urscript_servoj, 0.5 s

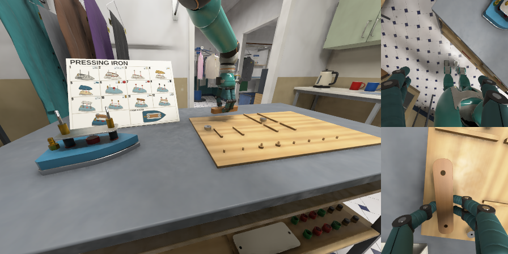R joints 106 34 123 78 79 74 -58, 401 -610 65, 0 0 -100, -88 47 0, 24, tips 0 -21 145, 12 21 146, -12 21 146. L joints 102 64 -44 119 -62 112 -4, 338 155 308, 0 0 -100, 0 -100 0, 126, tips 0 75 145, 12 -74 147, -12 -74 147. Torso joints 466. Base. Head -52 23. Camera 165 -73 211, 57 -72 -39, -78 -62 0
servoj([1.8534, 0.5867, 2.1546, 1.3642, 1.3704, 1.2932, -1.0194]) # right
rq_move(206) # right
set_thumb([0.000, -0.021, 0.145]) # right
set_index([0.012, 0.021, 0.146]) # right
set_middle([-0.012, 0.021, 0.146]) # right
servoj([1.7748, 1.1102, -0.7735, 2.0811, -1.0873, 1.9485, -0.0621]) # left
rq_move(0) # left
set_thumb([0.000, 0.075, 0.145]) # left
set_index([0.012, -0.074, 0.147]) # left
set_middle([-0.012, -0.074, 0.147]) # left
set_torso([0.466])
set_base([0.000, 0.000, 0.0000])
set_head([-0.9010, 0.4007])

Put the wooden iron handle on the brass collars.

servoj([2.0193, 0.3031, 2.1411, 1.5887, 1.3556, 1.3003, -0.9030]) # right
rq_move(235) # right
set_thumb([0.000, -0.003, 0.138]) # right
set_index([0.012, 0.006, 0.142]) # right
set_middle([-0.012, 0.006, 0.142]) # right
servoj([1.7721, 1.1105, -0.7741, 2.0814, -1.0886, 1.9470, -0.0634]) # left
set_head([-0.8988, 0.4000])
